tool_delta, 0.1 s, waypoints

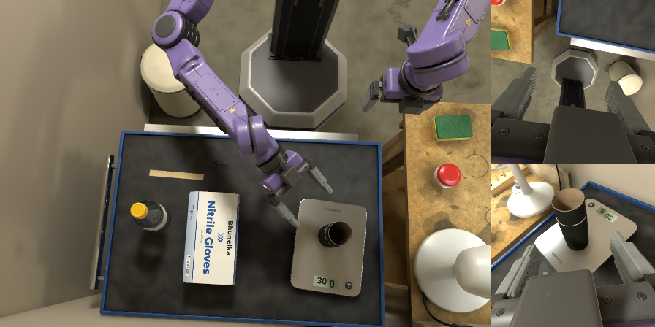R 139 941 115, 62 47 -62, -70 -1 -71, 94. L 292 812 299, 0 100 0, -100 0 5, 94. Camera 1080, 0 98 22, 100 0 0

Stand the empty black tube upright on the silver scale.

R502500498500500500500 L500500500
